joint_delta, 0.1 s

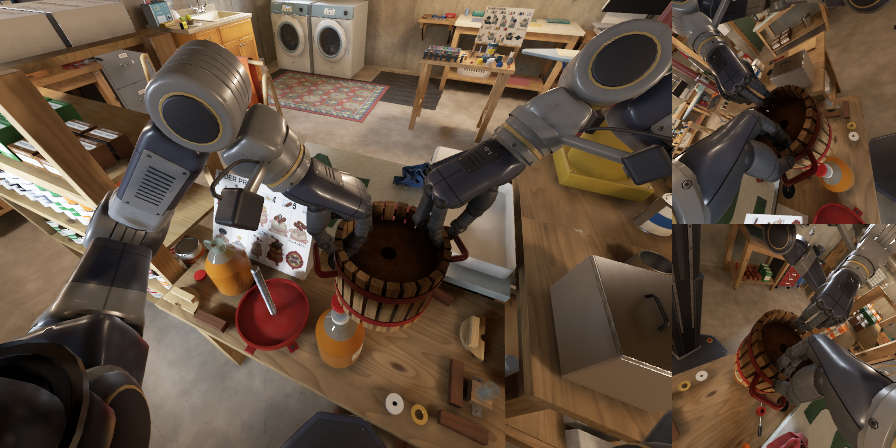R joints 50 100 -65 96 133 -90 -48, 379 -120 1281, 0 -1 -100, -26 97 -1, 7, tips 16 35 125, 26 56 126, 7 56 125, -10 43 56, -22 42 51. L joints 27 83 -43 115 95 -99 11, 338 29 1280, 0 0 -100, -26 96 0, 7, tips 15 -35 124, 23 -56 125, 6 -57 125, -10 -43 56, -22 -42 51. Torso joints 711. Base. Camera 116 9 1571, 67 8 -74, 12 -99 0

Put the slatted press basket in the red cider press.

R443522487513472570593493t501532485i495484493m499487493r500500500l501500500 L600492501461583495349493t503471487i498514494m499513493r500500500l501501501 B500500500
